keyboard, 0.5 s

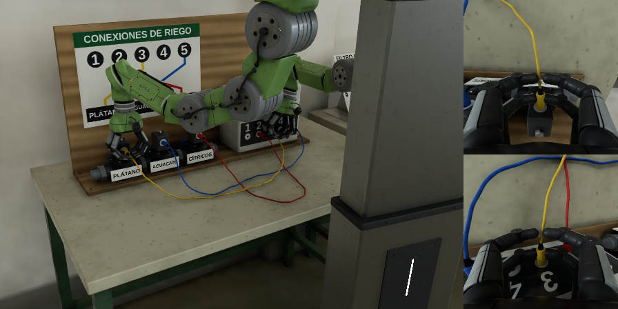R 163 638 1602, -24 96 -14, -83 -28 -48, 5, tips 18 -10 131, 18 11 131, -18 12 131, -18 -12 131. L -306 595 1321, 0 100 0, -85 0 -53, 5, tips 19 10 131, 18 -11 131, -18 -12 131, -18 12 131. Base. Camera 704, 0 40 92, 100 -1 0

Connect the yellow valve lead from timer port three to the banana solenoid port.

R> a1 f2 w2 z23 thumb 0 -12 0 index 0 11 0 middle 0 16 4 ring 0 -17 5 L> a1 f1 w3 z24 thumb 0 12 0 index 0 -12 0 middle 0 -16 4 ring 0 17 4
